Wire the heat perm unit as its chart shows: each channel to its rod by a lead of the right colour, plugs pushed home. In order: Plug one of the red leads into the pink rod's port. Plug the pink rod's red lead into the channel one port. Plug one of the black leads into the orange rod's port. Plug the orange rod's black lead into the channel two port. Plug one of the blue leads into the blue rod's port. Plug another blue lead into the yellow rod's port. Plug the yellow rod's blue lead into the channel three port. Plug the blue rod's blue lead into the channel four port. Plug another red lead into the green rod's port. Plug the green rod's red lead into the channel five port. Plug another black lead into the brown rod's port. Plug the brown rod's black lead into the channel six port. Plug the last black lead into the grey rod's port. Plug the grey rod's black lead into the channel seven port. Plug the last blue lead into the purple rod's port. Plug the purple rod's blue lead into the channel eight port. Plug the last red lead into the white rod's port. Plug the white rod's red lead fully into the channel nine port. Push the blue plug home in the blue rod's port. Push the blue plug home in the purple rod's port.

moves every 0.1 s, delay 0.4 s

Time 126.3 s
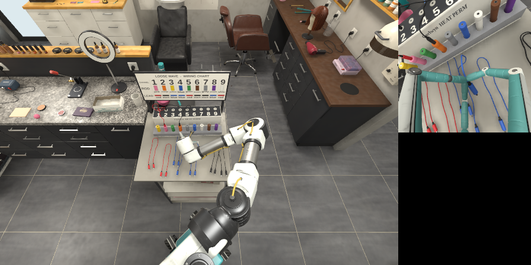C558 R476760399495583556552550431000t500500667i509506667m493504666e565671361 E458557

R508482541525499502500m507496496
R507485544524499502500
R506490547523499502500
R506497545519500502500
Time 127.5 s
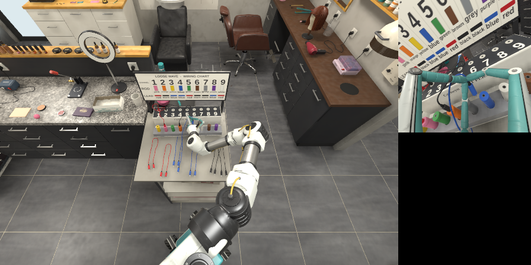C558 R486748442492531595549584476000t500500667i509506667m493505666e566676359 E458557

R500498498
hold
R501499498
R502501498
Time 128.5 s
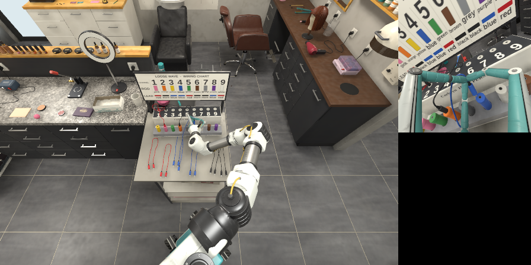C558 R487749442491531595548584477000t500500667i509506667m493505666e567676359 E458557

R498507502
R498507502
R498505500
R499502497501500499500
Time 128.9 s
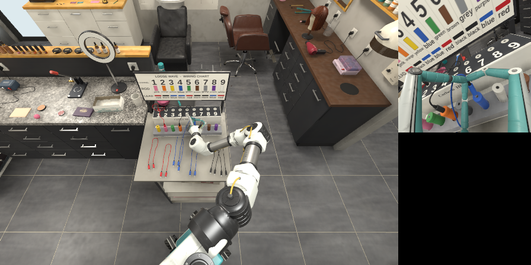C558 R488751442491531595548584477000t500500667i509506667m493505666e567676359 E458557

R499500494t500507496i491494495m507495496
R499499492500499498500t500508495i490493494m509494495
R498499491500499498500t500509493i488492492m511494493
R499499491500499498500t500511492i486492491m512493492
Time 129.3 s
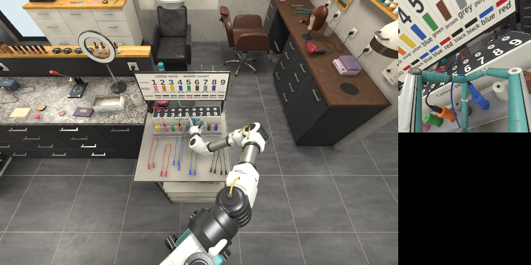C558 R488753444491531595548584477000t500500667i509506667m493504666e565678359 E458557

R499500491t500512492i485491490m514492491
R499500491500500498500t500513491i484490489m515491490
R499503492
R500506494
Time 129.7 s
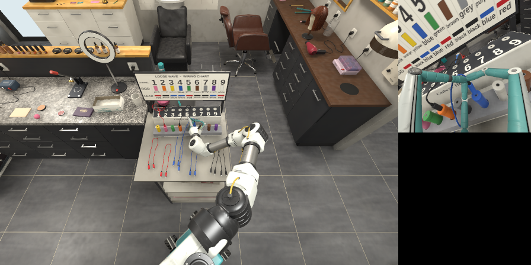C558 R487753442491531595550584477000t500500667i508505667m493504666e565678359 E458557

R500510497e495502502
R501513498
R501514499500499500500
R501515498
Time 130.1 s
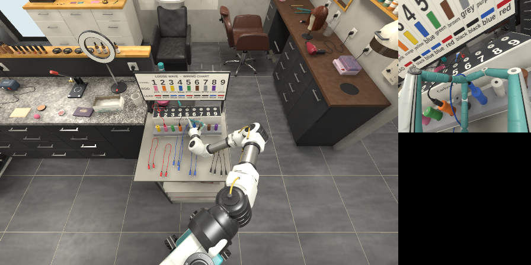C558 R487753440492531595552583478000t500500666i508505667m494504666e565678359 E458557

R502514497
R501511496
R501509496
R501506498
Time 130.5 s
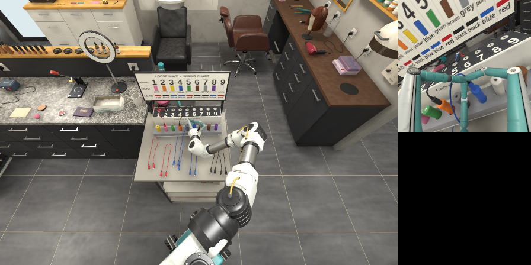C557 R487755441492530595552583478000t500499666i508504666m494502666e564678361 E458557

R501503499
R501501500
R501499499
hold
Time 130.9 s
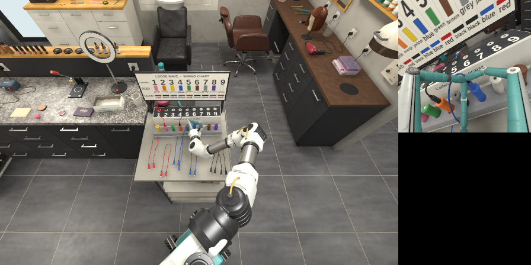C557 R487756441491531595552583478000t500498666i508503666m494501666e564679361 E458557

hold
R500500498
hold
hold
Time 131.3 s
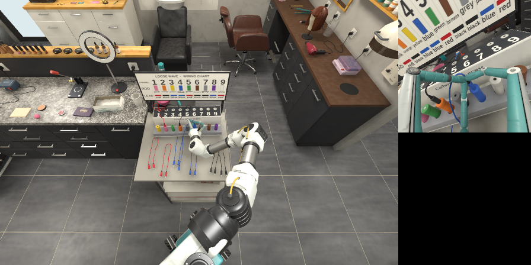C557 R487755440491531595552582478000t500499666i508504666m494502666e565678360 E458557

Rt500512493i486492491m513494492
R501499497t500502497i494497495m505498496
Rt500488500i504503499m495504500
R501499497t500483502i508505501m490507502
R500498496t500482503i508507502
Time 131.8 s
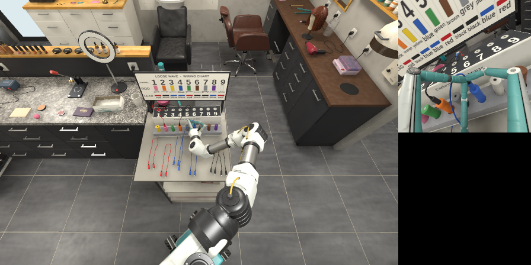C557 R487755440491531595552582478000t500499666i508504667m494502666e565678360 E458557

R500497493i505504502
R500496490t500495501i501501501
R501496488
R501494486i499499500
R501491483
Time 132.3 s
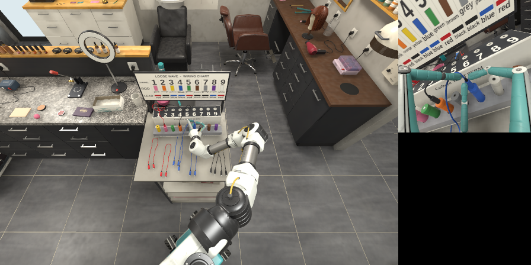C558 R487755439491531595552582478021t500483667i515508667m486508667e565678359 E458557

R499488479499501500500t500501500
R496486474496501500500
R487488469491502500500
R478491465485503501500t500499500
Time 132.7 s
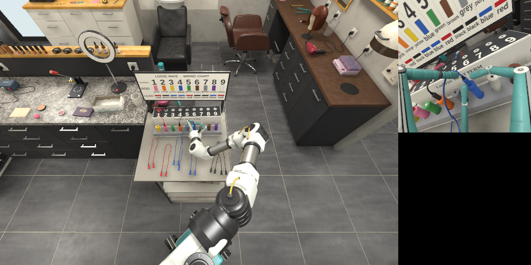C558 R488755436491531595552582478026t500479668i516509668m484509668e566678359 E458557

R470493461481503501500
R469499461479504501500t500501500e485495508
R468503463478503500500e481493510
R469505464478504500500
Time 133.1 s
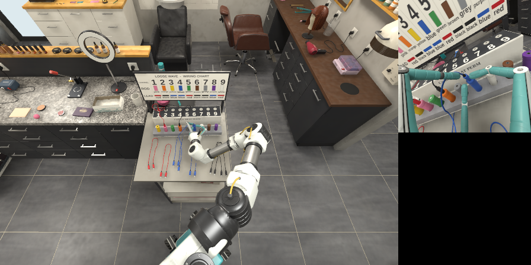C558 R487752428492536593552581473023t500483668i516509668m484509668e568677357 E458557

R468511463478504500500
R467517462478504500500
R467525463479504500500
R467531464480504500500
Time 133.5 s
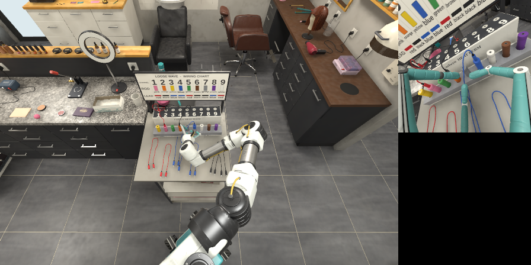C558 R477753415495556583549574454024t500481668i516509668m484509668e563676361 E458557

R469537466481504500500
R470540469482504500500
R473539472484503499500
R477533476487503499500
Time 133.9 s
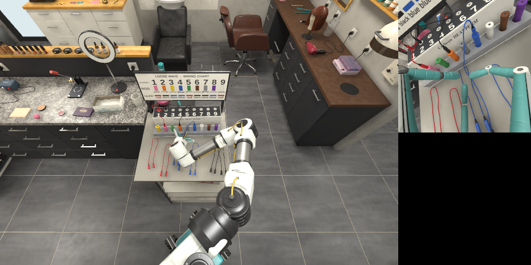C558 R466760402498575566547559434024t500482668i516509668m484509668e553676364 E458557

R485521483492502500500
R493510490
hold
hold
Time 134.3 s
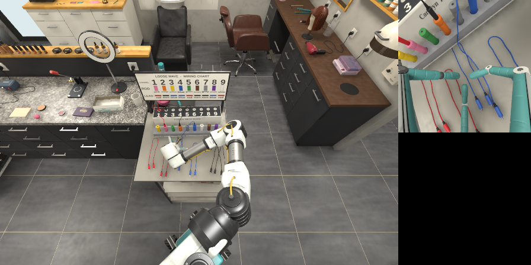C558 R456774390501587549544544421024t500482668i516509668m484509668e541682366 E458557

hold
hold
hold
R499505494493500499500
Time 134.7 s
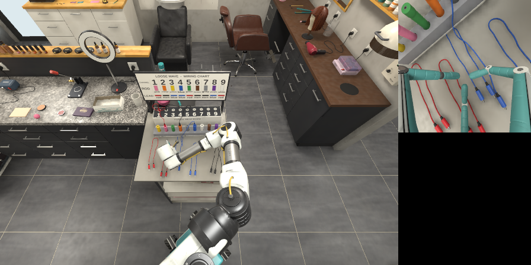C558 R453780386502590543542538418024t500482668i516509668m484509668e537685365 E458557

R499511489486500498500
R498515485481501498500
R498517483480501498500
R498517482481501498500
R498518483482501498500e491500501
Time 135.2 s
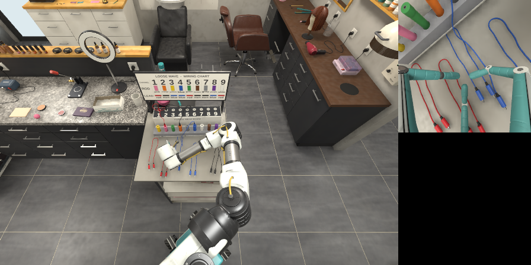C558 R453781385502591541542536417024t500482668i516509668m484509668e537685365 E458557

R499517486485500498500
R499516491489500499500t500503500i497498500m503499500
R500514494t500505500i495497500m505497500
R500511496496500500500t500505500
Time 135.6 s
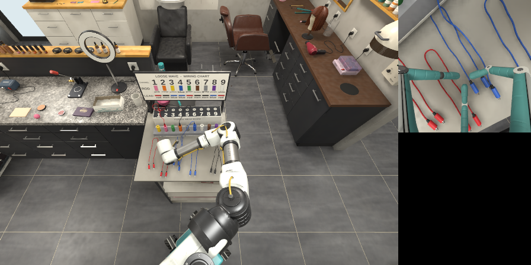C558 R452787379505598520542516411024t500482668i516509668m484509668e535685366 E458557

R500507497t500505500i495497500m504497500
Rt500505500i495497500m505497500
R500501498499501502500t500505500i500500499m501500500
Rt500505500m499501500
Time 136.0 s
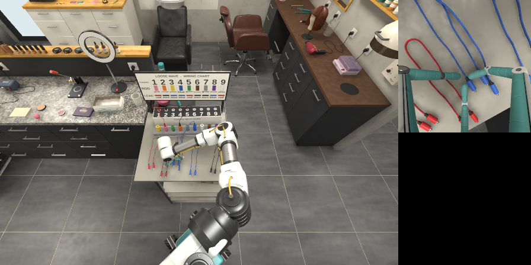C558 R452793375507600505542502409018t500485668i513507668m487508668e532685365 E458557

R501500498499500503500t500505500
R500500498499500503500t500505500i500501500
R500500498499500503500t500505500
R500500498t500502498i497499499m504499498
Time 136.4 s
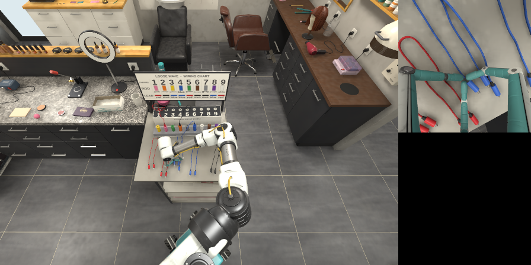C558 R452795374506600503542500409008t500491668i510505668m491504668e532686365 E458557

Rt500503497i494497498m507497497
Rt500506496i491495496m509495495
hold
Rt500504498i494497498m504498498
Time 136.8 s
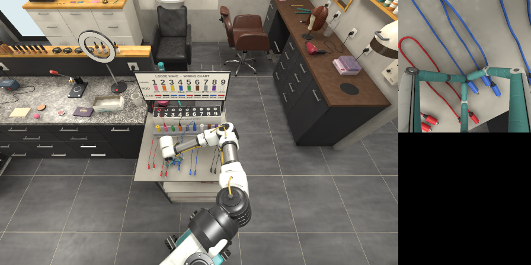C558 R452795374503600502542500409007t500496668i511506667m489506668e534686365 E458557

Rt500505497i493497497m504498498
R500498493i492496497m505497498
R499494482t500506496i492496496m506497497
R499490470t500507496i491495495m507497496
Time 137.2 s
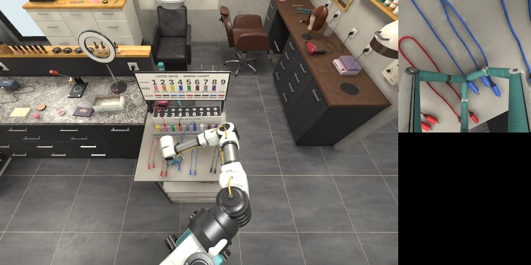C558 R452795374502600501542500409001t500497667i510505666m494503666e534686365 E458557

R498487459i489496495m507496496
R496483456501499500500t500508495i487497493m508496495
R492477460504499500500t500509495m509496495
R488471478509499501500i485496492m510495494
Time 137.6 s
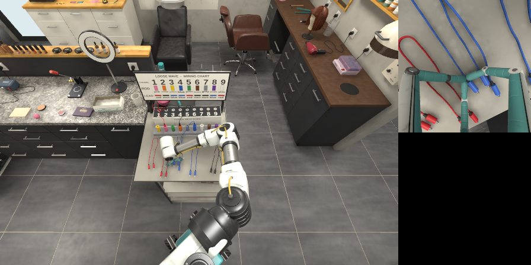C558 R452795373502600501542500409001t500497667i510504667m494503666e534686365 E458557

R485467507514500502500t500509495
R484466531517499502500t500509494i484494491m511494493
R483465544518499502500t500510494i483494490m512493493
R482465548519499503500t500510493m513493492
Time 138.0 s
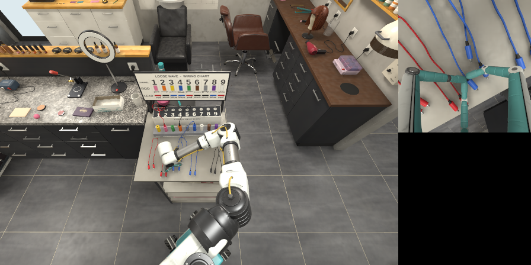C558 R451790360502600502542501409001t500498666i512503668m494503666e535686365 E458557

R482465548520499503500t500511493i482493489m513492492e493487504
R482466548521499503500t500511492i481492488m514491491e492487504
R482467547521499503500t500512492i480492488
R482469546522499503500
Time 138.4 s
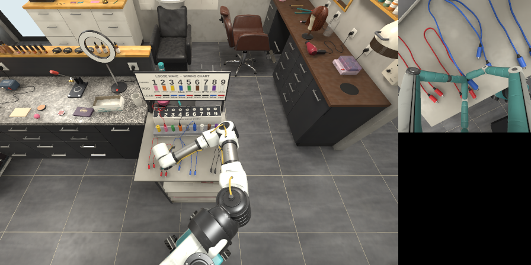C558 R445779368500598520543518412001t500499666i512503668m494504666e533683366 E458557

R483471545523499503500
R485475542523499503500
R485478540523499503500
R486480537523498502500
